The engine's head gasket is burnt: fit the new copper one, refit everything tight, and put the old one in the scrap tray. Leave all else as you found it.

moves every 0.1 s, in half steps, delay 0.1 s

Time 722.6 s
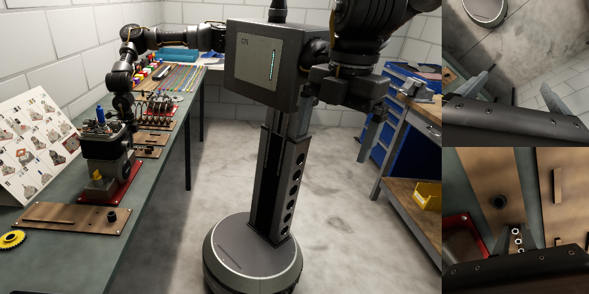C529 R407651512500600500507500600018e410545561 L550555356500600500563500422110e604476389

hold
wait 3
R500478500
R500452500
R499420498
R502398499500496500500
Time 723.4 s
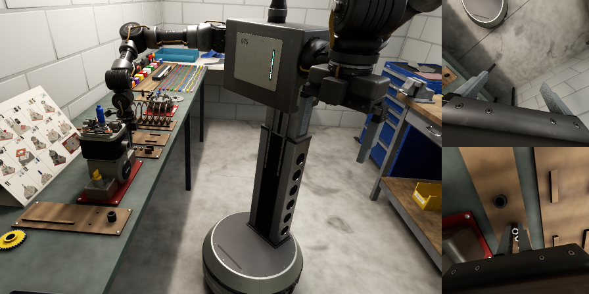C529 R407647512500600500507500600012e410543562 L550555356500600500563500422110e604476389

R502382499500478500500e504422520
R501378502502452499500
R500378500502422499500
R500378500502398499500
R501380496500386500500
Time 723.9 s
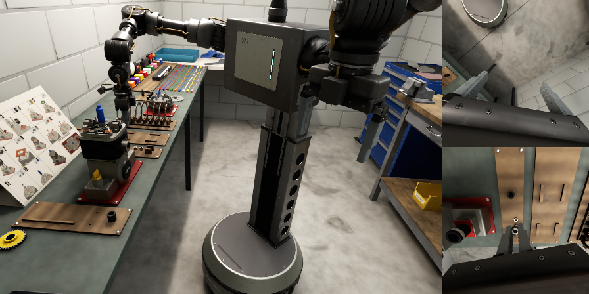C529 R407620512500600500478500598012e411525567 L550555356500600500563500422110e604476389

R501380489500384500500e521416499
R505386471500382500500e522414478
R510398448502384499500e528408451
R516422419502384499500e527422422
R519446397500382500500e527440403
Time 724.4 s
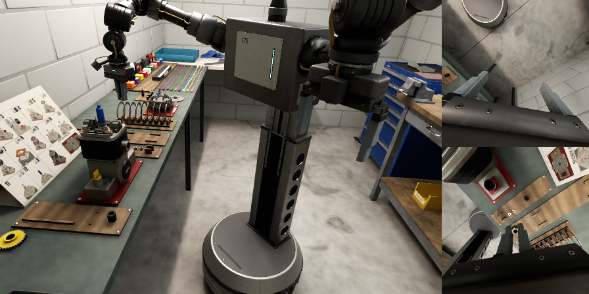C529 R408591507500600500407500536012e416505565 L550555357500600500563500422110e604476389

R522472386500384500500
R520490382500382500500
R522498381498382501500
R522504386498386501500
R520518401498394501500
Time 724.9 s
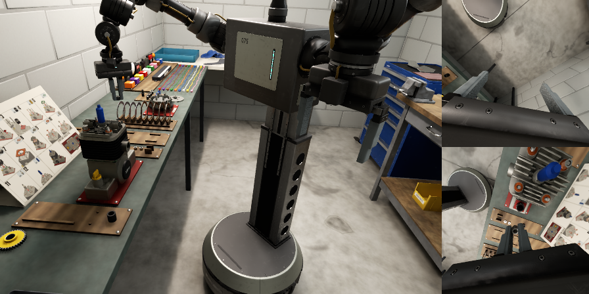C529 R413584479500600501419500441012e423495538 L550555356500600500563500422110e604476389

R516536421500406500500
R508542453500434500500
R503536482498466501500
R498522501497488499500
hold
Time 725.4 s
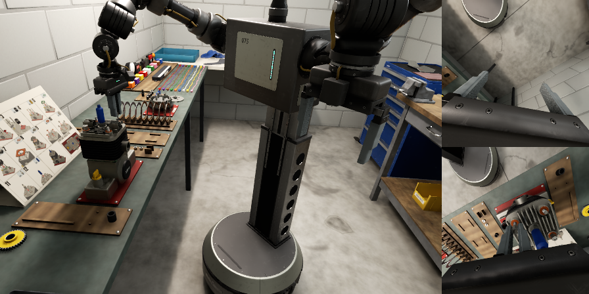C529 R417591462500600501473500404012e428498521 L550556356500600500563500422110e604476389

R499500503500500500500
hold
hold
hold
R501502502
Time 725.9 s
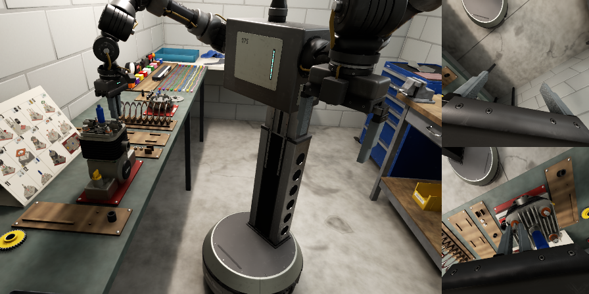C529 R417592463500600500474500403012e428499521 L550555356500600500563500422110e604476389

R501504502
R503508501
R502510499
R500514500
R500514500
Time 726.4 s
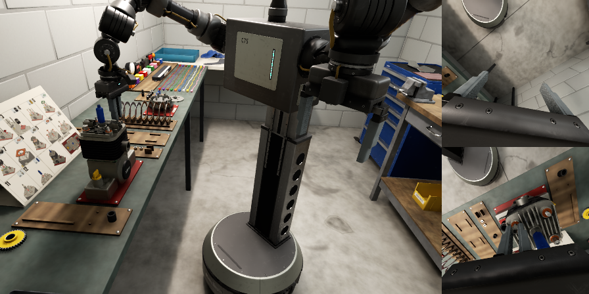C529 R417594463500600500474500403012e427500521 L550555356500600500563500422110e604476389

hold
R500504500
hold
hold
hold
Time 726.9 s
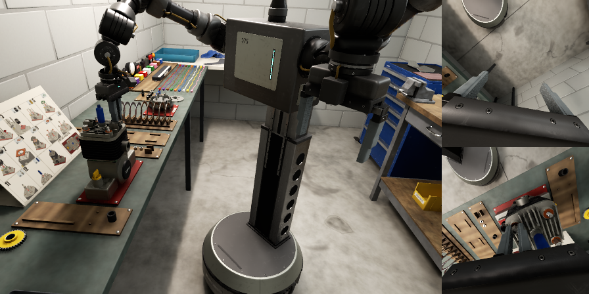C529 R417595463500600500474500403012e427501520 L550555356500600500563500422110e604476389

R500502500500548500500
R500502500500596500500
R500502500500626500500
R500502500500628500500
R500502500500630500500
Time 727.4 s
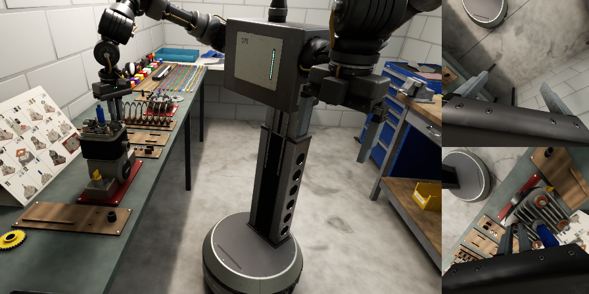C529 R417595463500600500431500428012e425504521 L550555356500600500563500422110e604476389

R500502500500630500500
R500502500500632500500e494510502
R502502499500630500500
R502502499500628500500e500500500
R502502499500628500500e500502500
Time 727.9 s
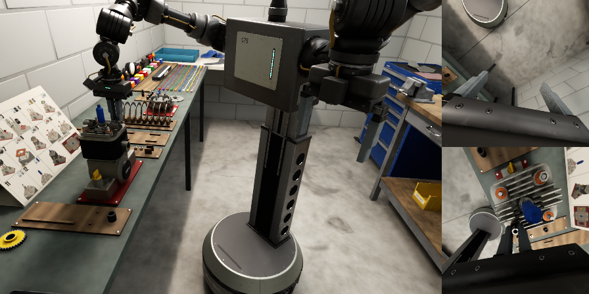C529 R417595463500600500408500540012e423508522 L550555356500600500563500422110e604476389

R502502499500628500500e504494499
R502502499500628500500e500500500
R502502499500628500500e500500500
R502502499500628500500e498504501
R502502499500628500500e500500500
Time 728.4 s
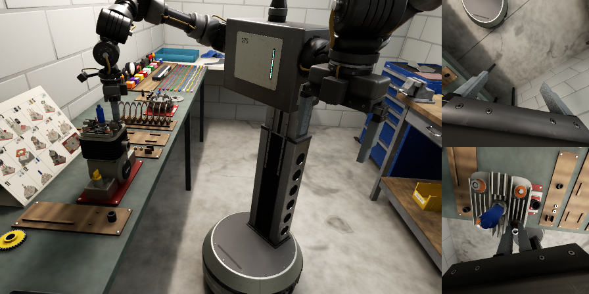C529 R417595463500600500482500598012e423508522 L550555356500600500563500422110e604476389

R502502499500628500500e500502500
R502502499500628500500e500500500
R502502499500628500500e499504498
R502502499500628500500e499502498
R502502499500628500500e502496499
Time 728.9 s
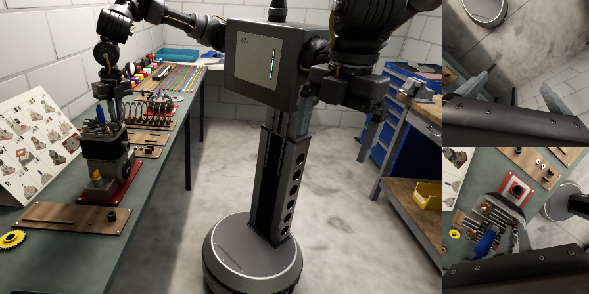C529 R417595463500600500579500561012e423508522 L550555356500600500563500422110e604476389

R501502497500628500500e500500500
R501502497500628500500e500500500
R501502497499628498500e498504501
R501502497499620498500
R501498497500580500500
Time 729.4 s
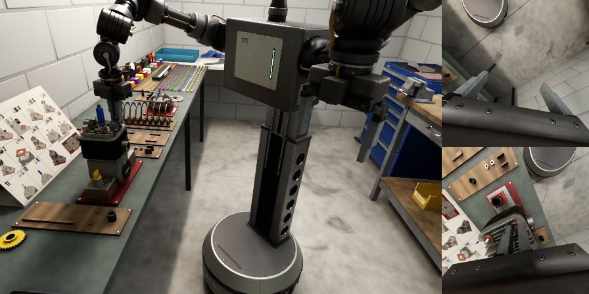C529 R417595463500600500591500459012e423508522 L550555357500600500563500422110e604476389

R501496497500534500500
R501494497
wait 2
R501496497
R501498497498500501510
R501498497498500501509
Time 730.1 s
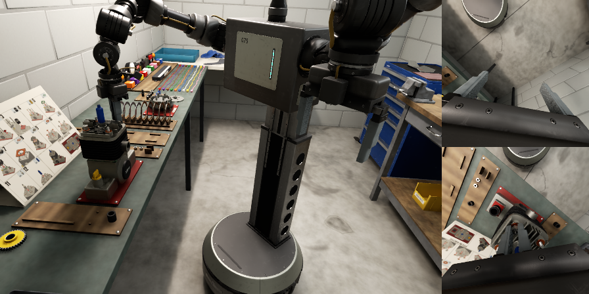C529 R417595463500600501571501429012e422509522 L550555356500600500563500422110e604476389

hold
hold
R500500500500490500500
R499500503500450500500
R499502503500404500500e510478497
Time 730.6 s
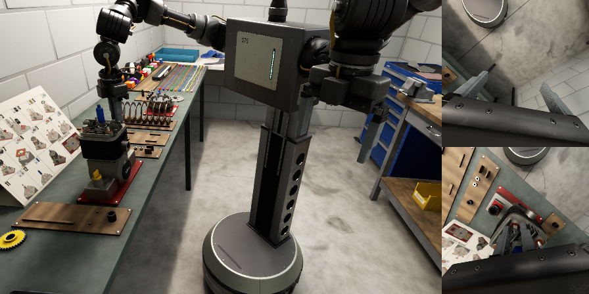C529 R417595463500600500574500433021e422509522 L550555356500600500563500422110e604476389

R501500502500376500500
R502500499500368500500
R502498499500368500500e515474493
R500500500500368500500
R499500503500368500500e509486495
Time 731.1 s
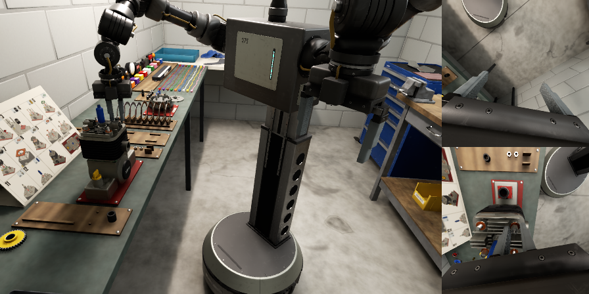C529 R417595463500600500595500530021e425504521 L550555356500600500563500422110e604476389

R499500503500368500500e500500500
R498500501500370500500
R500500500500370500500e499502498
R500500500500368500500
R500498500498368501500e497502503
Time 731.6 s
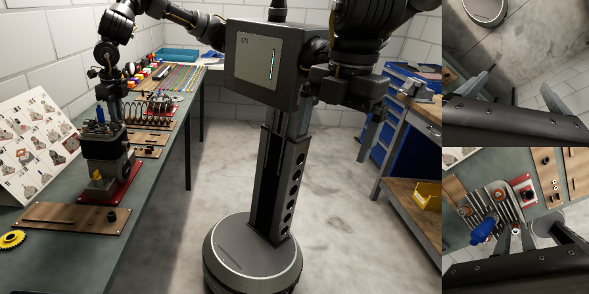C529 R417596463500600500514500599021e426502520 L550555356500600500563500422110e604476389

R500498500498368501500e499500503
R500500500500368500500e498504501
R501500502500370500500e499502498
R500500500500368500500
R500500500500370500500e499500503
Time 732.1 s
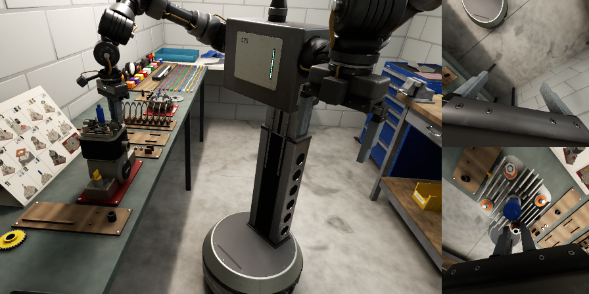C529 R417595463500600500417500556021e426502520 L550555356500600500563500422110e604476389

R500500500500370500500
R500500500498370501500e497502505
R501500502498366501500e499502503
R501500502500366500500e499502503
R500500500500372500500e499502498
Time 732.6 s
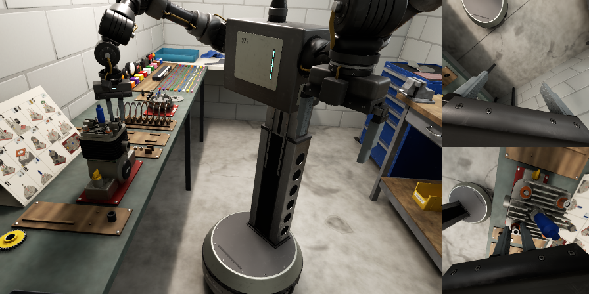C529 R417596463500600500414500449021e426502521 L550555356500600500563500422110e604476389

R500498500500386500500
R500500500500404500479
R500500500500442500500
R501500502500474500500
R500500500
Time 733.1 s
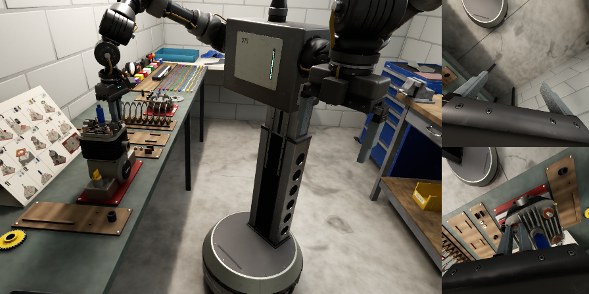C529 R417595463500600500474500403012e427500520 L550555356500600500563500422110e604476389

R500500500500508500500
R500500500500550500500
R500500500500594500500
R500500500500622500500
R500500500500628500500
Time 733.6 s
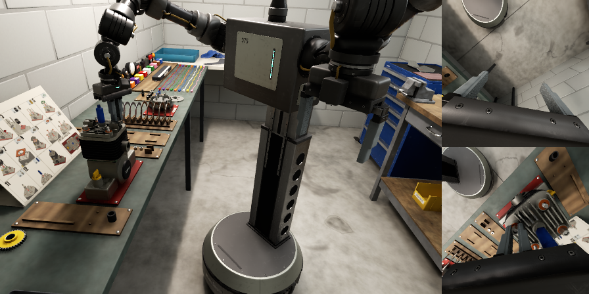C529 R417595463500600500438500422012e426502521 L550555356500600500563500422110e604476389

R500500500500628500500
R500500500500626500500
R500500500500628500500e494512502
R501500502500628500500
R503500501500628500500e502496499
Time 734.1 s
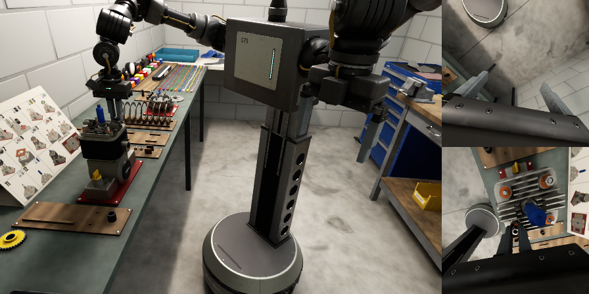C529 R417596463500600500402500519012e423508522 L550555356500600500563500422110e604476389

R503500501500628500500e502496499
R503500501500628500500e504494499
R503500501500628500500e500502500
R503500501500628500500e501500497
R502500499500628500500e499502498
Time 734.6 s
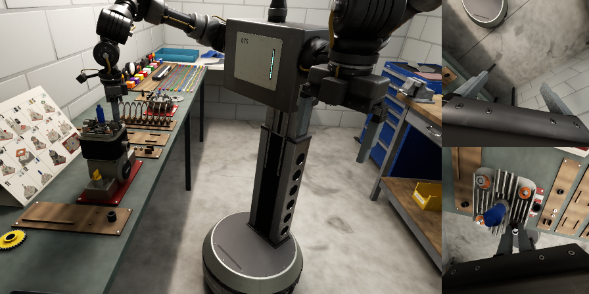C529 R416596463500600500482500598012e423508522 L550555356500600500563500422110e604476389

R504500499500628500500e499502498
R504500499499628498500e499502498
R504500499499628498500e500498500
R504500499500628500500e500502500
R504500499500628500500e500502500
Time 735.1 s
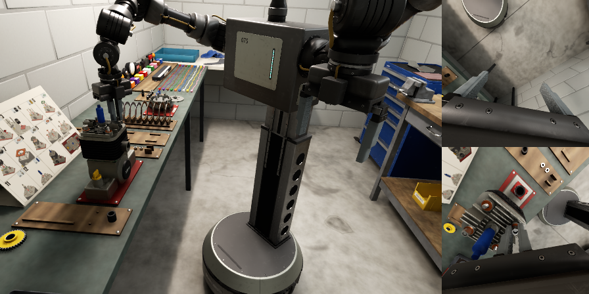C529 R417596463500600500572500570012e423508522 L550555357500600500563500422110e604476389

R501500497499628498500e499504498
R501500497499628498500e500500500
R501500497500628500500e502496499
R501500497500628500500e500500500
R501500497500620500500
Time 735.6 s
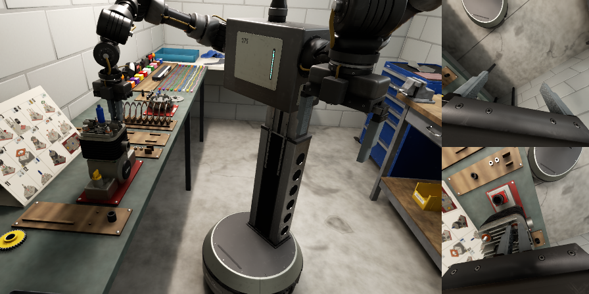C529 R417596463500600500595500469012e423508522 L550555357500600500563500422110e604476389

R501500497500580500500
hold
hold
R501500497498500501500
hold
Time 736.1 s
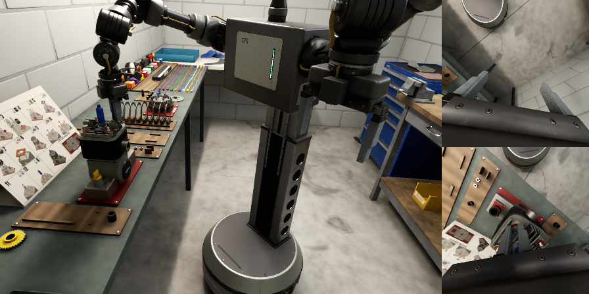C529 R417596463500600500571500429012e422510522 L550555357500600500563500422110e604476389

hold
hold
R499500498500500500510
R499500498500500500509
hold
hold
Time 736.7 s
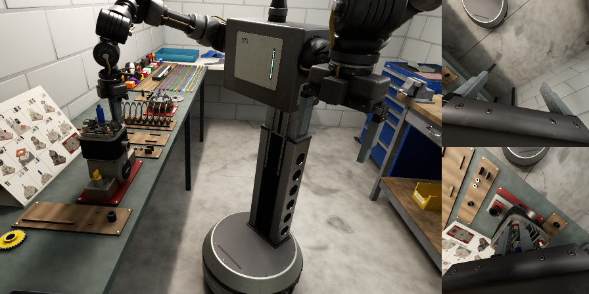C529 R417596463500600500570500429021e422510522 L550555356500600500563500422110e604476389

R500500500500472500500
R501500502500424500500e508480499
R503498501500386500500
R502498499500370500500
R500498500500368500500e513472496
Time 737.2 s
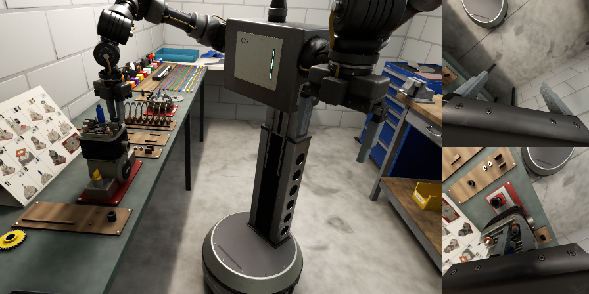C529 R417596463500600500597500475021e423507521 L550555356500600500563500422110e604476389

R498500501500368500500
R498500501500368500500
R500500500500368500500e504492499
R500498500500368500500e499502503
R500500500499368498500
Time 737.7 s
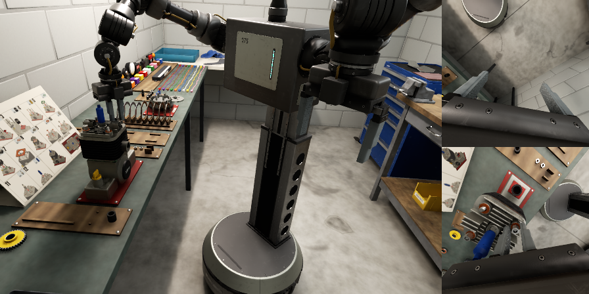C529 R417596463500600500565500576021e426502520 L550555356500600500563500422110e604476389

R499500503500370500500e500500500
R500500500500370500500e497502503
R502500499498370501500
R500500500500368500500e499500503
R501498502500368500500
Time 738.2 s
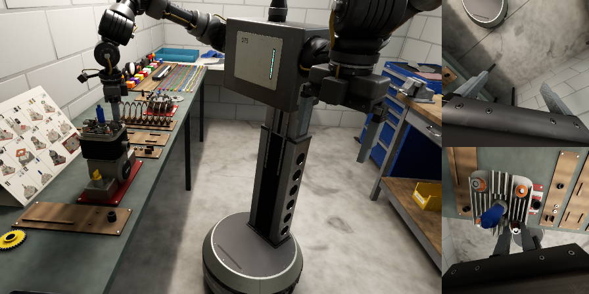C529 R417596463500600500460500592021e426502520 L550555356500600500563500422110e604476389

R500500500500368500500e500502500
R500500500500368500500e499502503
R500500500500368500500
R498498501500368500500e499500503
R501500502500368500500
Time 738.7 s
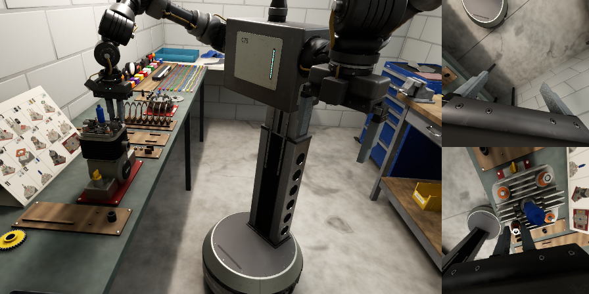C529 R417596463500600500400500503021e426502520 L550555356500600500563500422110e604476389

R500500500500368500500e497506503
R500500500500368500500
R500500500500378500500e497504503
R500498500500392500500
R501500502500422500479
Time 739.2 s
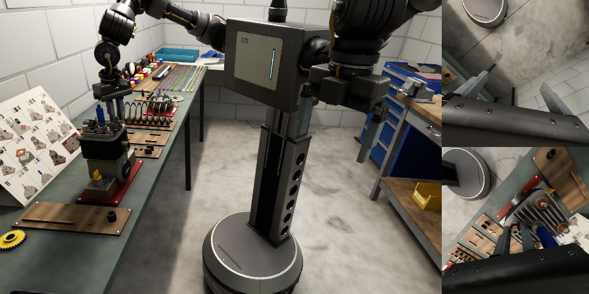C529 R417596463500600500450500413021e426502520 L550555356500600500563500422110e604476389

R500500500500460500500
hold
R500500500
R500500500500526500500
R500500500500572500500
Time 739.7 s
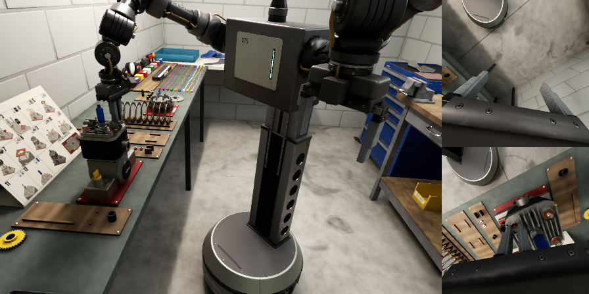C529 R417596463500600500473500404012e427501520 L550555356500600500563500422110e604476389

R500500500500610500500
R500500500499626498500
R500500500499628498500
R500500500500626500500
R500500500500628500500e494514502
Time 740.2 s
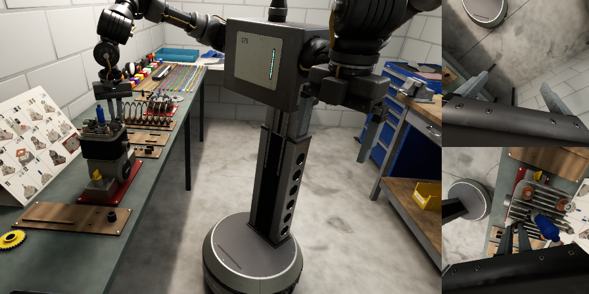C529 R417596463500600500407500464012e424506521 L550555356500600500563500422110e604476389

R501500502500630500500e498506501
R503500501500628500500e500500500
R503500501500628500500e499500503
R503500501500628500500e500500500
R503500501500628500500e500500500
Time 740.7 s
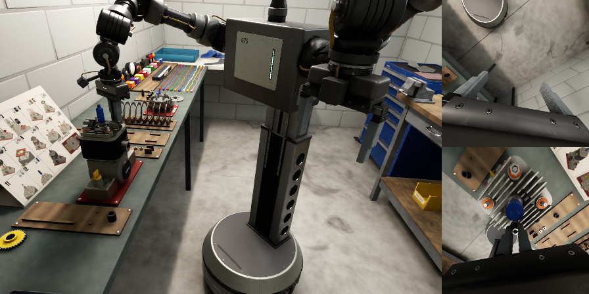C529 R417596463500600500426500567012e423508522 L550555356500600500563500422110e604476389

R503500501500628500500e500500500
R503500501500628500500e499502498
R504500499500628500500e501498497
R504500499500628500500e500502500
R504500499500628500500e502498499
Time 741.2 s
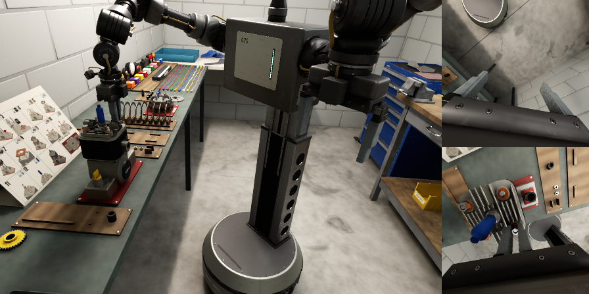C529 R416596463500600500525500597012e423508522 L550555356500600500563500422110e604476389

R504500499500628500500e500502500
R504500499500626500500e500498500
R504500499500628500500e498504501
R501500497500628500500e501498502
R501500497500628500500e500502500
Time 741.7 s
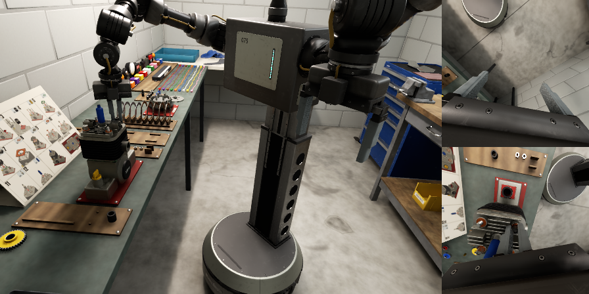C529 R417596463500600500598500522012e423508522 L550555357500600500563500422110e604476389

R501500497500626500500e501498502
R501500497500628500500e498504501
R501500497500602500500
R501500497500554500500
R501500497500518500500
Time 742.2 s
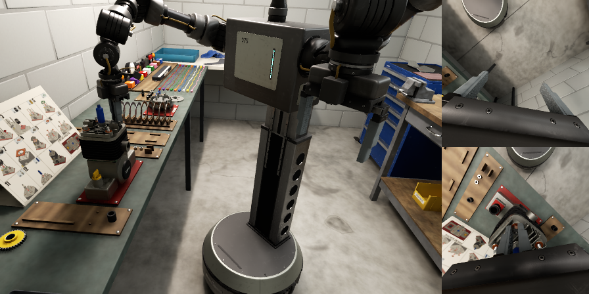C529 R417596463500600500573500432012e422509522 L550555357500600500563500422110e604476389

hold
hold
R501500497500498500510
R499500498500498500509
hold
hold
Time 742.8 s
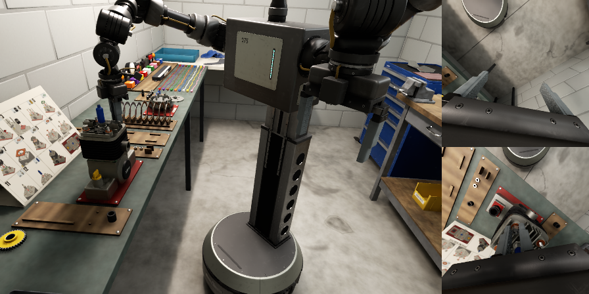C529 R417596463500600500571500429022e422510522 L550555357500600500563500422110e604476389

R502500499500492500500
R501500502500450500500
R501500502500404500500e508480499
R501500502500374500500
R500500500498368501500e513470496
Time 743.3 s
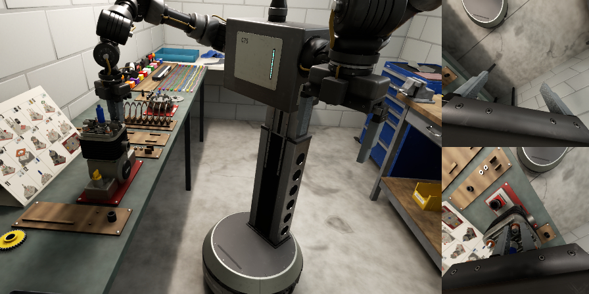C529 R417596463500600500593500464021e423508521 L550555356500600500563500422110e604476389

R500500500500368500500
R500498500500370500500
R500498500500370500500e508488498
R500500500500368500500e502498499
R500500500500370500500
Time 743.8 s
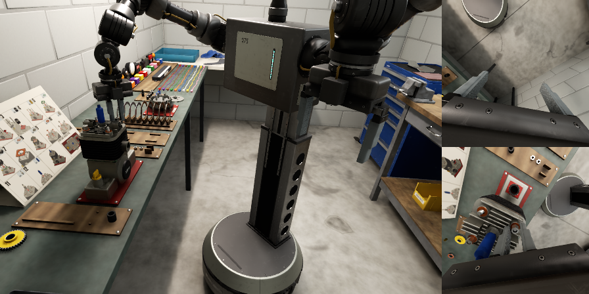C529 R417596463500600500572500569021e426502520 L550555356500600500563500422110e604476389

R500500500500370500500e499500503
R500500500500368500500
R500500500500368500500e497504503
R498498501500368500500
R500500500500370500500e499502503
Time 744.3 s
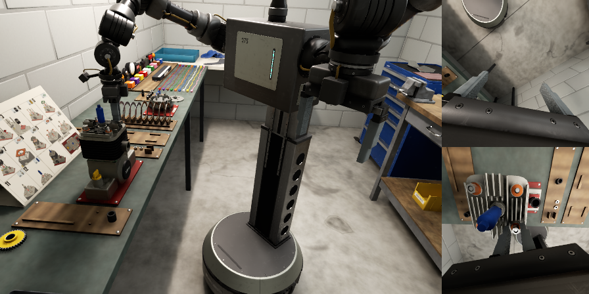C529 R417596463500600500470500595021e426502520 L550555356500600500563500422110e604476389

R501500502500368500500e497504503
R501500502500368500500
R498500501500366500500e499500503
R500500500500368500500
R500500500499368498500e499502503
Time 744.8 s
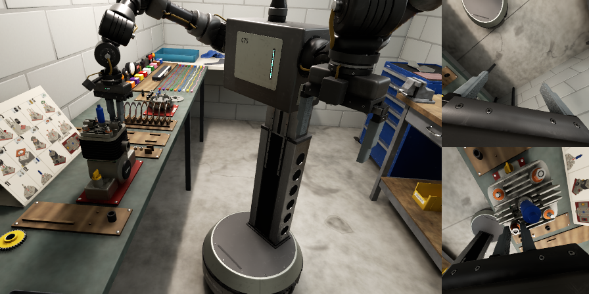C529 R417596463500600500401500514021e426502520 L550555356500600500563500422110e604476389

R500498500500368500500e499502503
R501500502500368500500e497504503
R500500500500372500500e496504501
R500500500500384500500
R500500500500404500479
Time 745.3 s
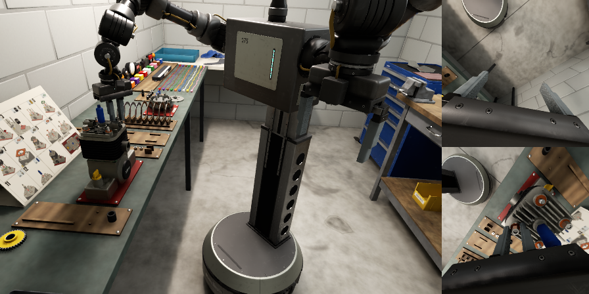C529 R417596463500600500443500418021e426502521 L550555356500600500563500422110e604476389

R500500500500442500500
R500498500500476500500
hold
R500500500500508500500
R500500500500550500500
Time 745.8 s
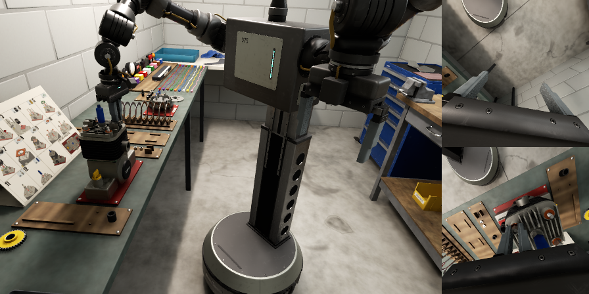C529 R417596463500600500474500403012e427501520 L550555356500600500563500422110e604476389

R500500500500594500500
R500500500500622500500
R500500500500626500500
R500500500500626500500
R500500500500628500500
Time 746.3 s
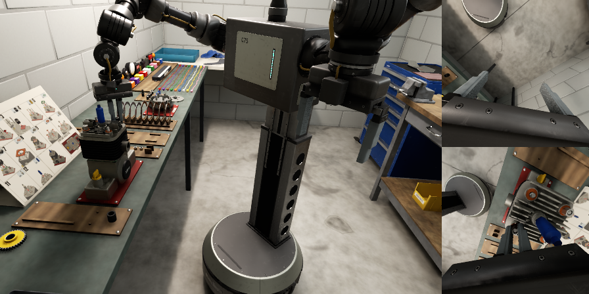C529 R417596463500600500411500455012e424506521 L550555356500600500563500422110e604476389

R500500500500630500500e495510504
R502500499500626500500
R503500501500628500500e503494501
R503500501500626500500
R503500501500628500500e504492499
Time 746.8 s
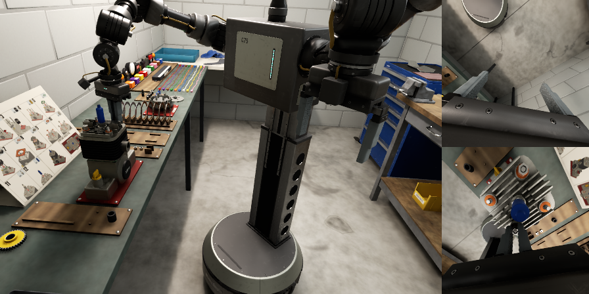C529 R417596463500600500419500558012e423509522 L550555356500600500563500422110e604476389

R503500501500630500500
R502500499500628500500e502496499
R502500499500628500500
R502500499500628500500e502496499
R502500499500628500500
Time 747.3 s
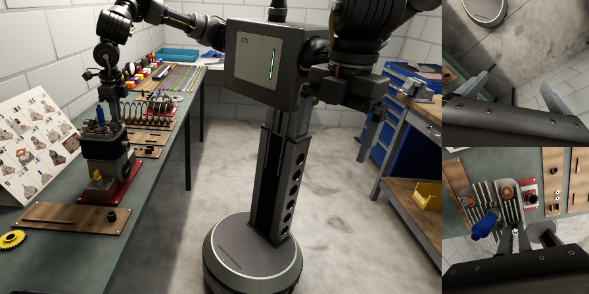C529 R416596463500600500514500599012e423509522 L550555356500600500563500422110e604476389

R504500499500628500500e502496499
R504500499500628500500e500502500
R502500499500628500500e502494499
R502500499500628500500
R501500497500628500500e500500500
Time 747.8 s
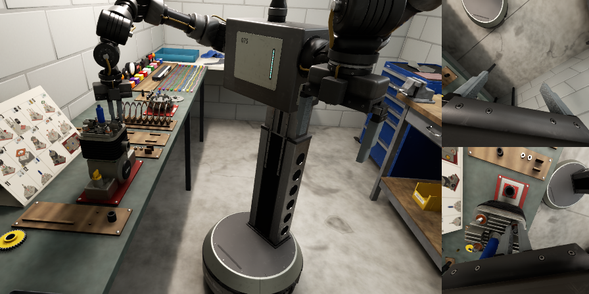C529 R417596463500600500594500533012e423509522 L550555357500600500563500422110e604476389

R501500497500628500500e502498499
R501500497500628500500e504494499
R501500497500622500500
R501500497500580500500
R501500497498534501500
